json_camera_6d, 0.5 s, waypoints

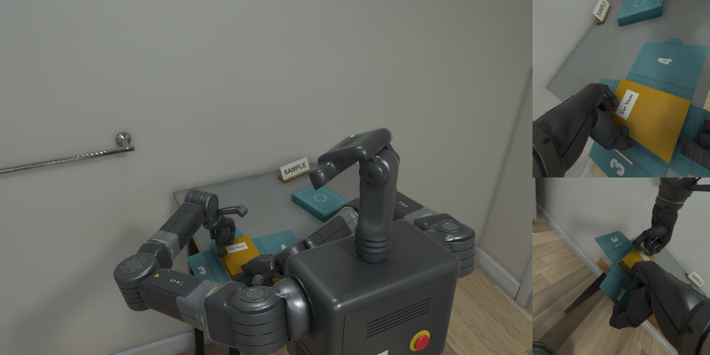R -25 301 1499, -9 79 61, -65 -51 57, 28, tips 16 17 107, 16 76 108, 6 43 74, -10 40 66, -21 39 59. L -109 210 1598, 10 93 36, -24 37 -90, 26, tips 16 -18 107, 16 -74 107, 6 -44 75, -10 -40 66, -21 -39 59. Base. Camera 1073, 3 -84 -55
{"right": {"position": [-0.025, 0.301, 1.499], "rotation": [-0.758, 0.339, -0.558, -0.646, -0.513, 0.566], "gripper": 0.028, "thumb": [0.016, 0.017, 0.107], "index": [0.016, 0.076, 0.108], "middle": [0.006, 0.043, 0.074], "ring": [-0.010, 0.040, 0.066], "little": [-0.021, 0.039, 0.059]}, "left": {"position": [-0.109, 0.210, 1.598], "rotation": [0.967, -0.003, -0.256, -0.236, 0.374, -0.897], "gripper": 0.026, "thumb": [0.016, -0.018, 0.107], "index": [0.016, -0.074, 0.107], "middle": [0.006, -0.044, 0.075], "ring": [-0.010, -0.040, 0.066], "little": [-0.021, -0.039, 0.059]}, "base": [0.000, 0.000, 0.000]}

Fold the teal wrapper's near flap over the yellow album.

{"right": {"position": [-0.028, 0.273, 1.492], "rotation": [-0.758, 0.338, -0.558, -0.646, -0.512, 0.566], "gripper": 0.026, "thumb": [0.016, 0.019, 0.106], "index": [0.016, 0.076, 0.107], "middle": [0.007, 0.043, 0.074], "ring": [-0.010, 0.040, 0.067], "little": [-0.021, 0.040, 0.060]}, "left": {"position": [-0.110, 0.222, 1.603], "rotation": [0.967, -0.010, -0.253, -0.234, 0.346, -0.909], "gripper": 0.032, "thumb": [0.016, -0.018, 0.107], "index": [0.013, -0.088, 0.112], "middle": [0.006, -0.044, 0.074], "ring": [-0.009, -0.040, 0.066], "little": [-0.021, -0.039, 0.059]}, "base": [0.000, 0.000, 0.000]}
